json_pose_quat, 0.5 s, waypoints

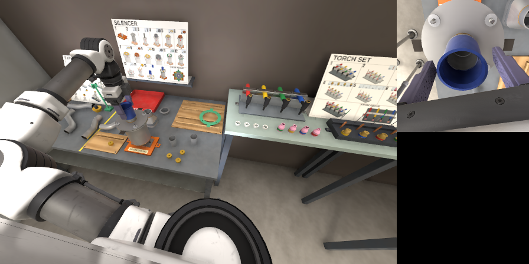R 631 401 242, -1 0 -100, 97 22 -1, 80. Base. Head 11 49. Camera 247 15 610, 65 13 -75, 20 -98 0
{"arm": {"position": [0.631, 0.401, 0.242], "rotation": [0.003, -0.623, -0.782, 0.001], "gripper": 0.080}, "base": [0.000, 0.000, 0.000], "head": [0.199, 0.848]}

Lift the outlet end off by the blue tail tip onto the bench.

{"arm": {"rotation": [0.003, -0.622, -0.783, 0.002], "gripper": 0.027}, "head": [0.198, 0.848]}
